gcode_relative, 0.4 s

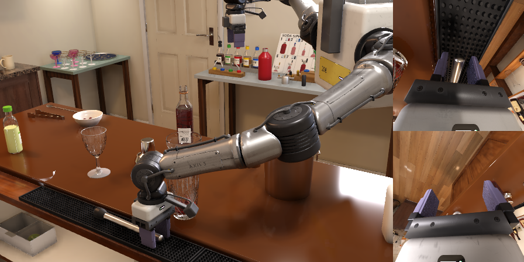R 286 -426 321, 0 0 -100, 0 100 0, 94. L 667 319 5, 0 0 -100, 71 71 0, 41. Base. Camera 694 1258 629, -13 -92 -36, -99 16 -4

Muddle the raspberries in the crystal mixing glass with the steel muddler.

T2 G91 G1 X0.0 Y0.0 Z0.0 A0.0 B0.0 C0.0 S1.0
